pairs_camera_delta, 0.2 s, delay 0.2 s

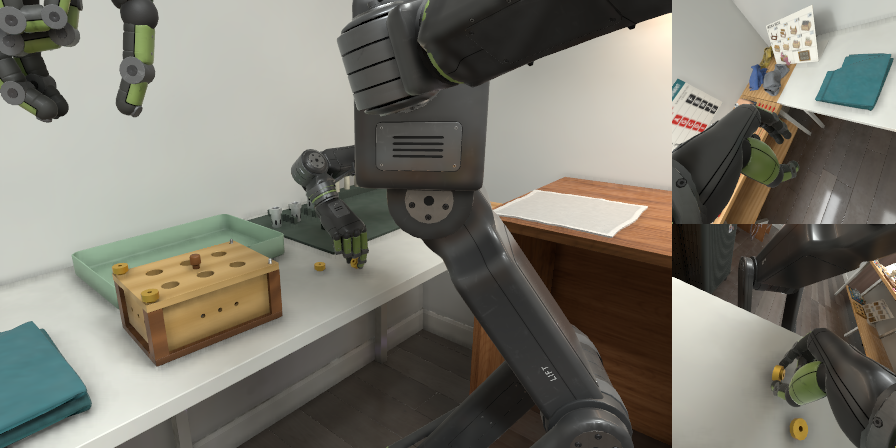R 40 78 1061, 13 92 38, 57 24 -79, 10, tips 15 29 124, 15 65 125, 7 44 66, -10 41 59, -22 41 53. L -162 -84 321, 2 95 31, 99 -6 10, 34, tips 15 -22 124, 23 -71 125, 7 -71 125, -10 -41 66, -21 -39 60. Base. Camera 1192, -3 -95 -31

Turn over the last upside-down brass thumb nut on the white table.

R: position x=-2 y=+2 z=-1 rotation rx=+9.4 ry=+3.9 rz=-12.7 grip=-10 thumb thumb_x=+1 thumb_y=+6 thumb_z=-1 index index_x=+1 index_y=-5 index_z=-1 middle middle_x=+0 middle_y=+0 middle_z=+0 ring ring_x=+0 ring_y=+0 ring_z=+0 little little_x=+0 little_y=+0 little_z=-1 | L: position x=+0 y=+0 z=+0 thumb thumb_x=+0 thumb_y=+0 thumb_z=+0 index index_x=+0 index_y=+0 index_z=+0 ring ring_x=+0 ring_y=+0 ring_z=+0 little little_x=+0 little_y=+0 little_z=+0 | base forward=+0 left=+0 turn_left=+0.0
